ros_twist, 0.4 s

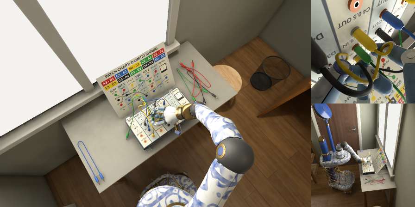R 494 -187 71, 47 61 -64, 39 51 77, 28, tips 0 28 102, 15 12 145, -16 10 146. Base. Camera 264 -21 995, 30 -22 -93, -58 -81 1

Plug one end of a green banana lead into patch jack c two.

twist: {linear: {x: -0.014, y: -0.016, z: 0.016}, angular: {x: 0.00, y: 0.00, z: 0.00}}
gripper: {position: 0.026}
thumb: {thumb_x: 0.000, thumb_y: 0.000, thumb_z: 0.000}
index: {index_x: 0.000, index_y: 0.000, index_z: 0.000}
middle: {middle_x: 0.000, middle_y: 0.000, middle_z: 0.000}
cmd_vel: {linear: {x: 0.000, y: 0.000}, angular: {z: 0.000}}
